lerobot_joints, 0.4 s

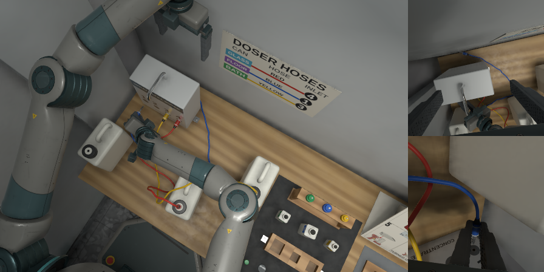R joints 82 -10 -107 84 48 -41 121, 560 354 882, 31 62 -72, -5 77 64, 14. L joints 111 19 -84 44 -85 113 -153, 753 242 1263, 0 0 -100, 0 -100 0, 128. Torso joints 723. Camera 422 -56 2000, 20 13 -97, 57 -82 0
{"right_j1.pos": 81.8, "right_j2.pos": -10.5, "right_j3.pos": -107.1, "right_j4.pos": 83.9, "right_j5.pos": 47.5, "right_j6.pos": -40.7, "right_j7.pos": 121.0, "right_grip.pos": 11, "left_j1.pos": 111.1, "left_j2.pos": 19.1, "left_j3.pos": -84.1, "left_j4.pos": 43.9, "left_j5.pos": -85.0, "left_j6.pos": 113.0, "left_j7.pos": -153.2, "left_grip.pos": 100, "t1.pos": 722.8}

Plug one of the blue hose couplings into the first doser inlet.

{"right_j1.pos": 81.3, "right_j2.pos": -10.8, "right_j3.pos": -107.1, "right_j4.pos": 83.0, "right_j5.pos": 47.1, "right_j6.pos": -40.6, "right_j7.pos": 120.8, "right_grip.pos": 0, "left_j1.pos": 111.1, "left_j2.pos": 19.1, "left_j3.pos": -84.1, "left_j4.pos": 43.8, "left_j5.pos": -85.0, "left_j6.pos": 113.0, "left_j7.pos": -153.2, "left_grip.pos": 100, "t1.pos": 722.8}
